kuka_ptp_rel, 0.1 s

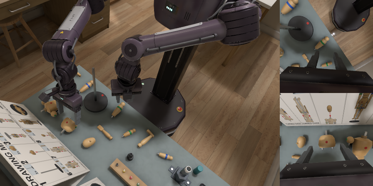R joints 77 14 -78 43 -69 -12 111, 690 -99 72, 25 17 -95, 6 -99 -16, 83. L joints 114 8 -129 87 -54 30 36, 504 33 122, -7 -3 -100, -73 68 3, 44. Torso joints 723. Base. Camera 887 284 827, -52 -26 -81, -60 79 13

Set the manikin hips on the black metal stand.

L: PTP_REL {A1 -0.86, A2 -1.24, A3 -0.13, A4 -1.34, A5 -0.09, A6 0.22, A7 -6.95}
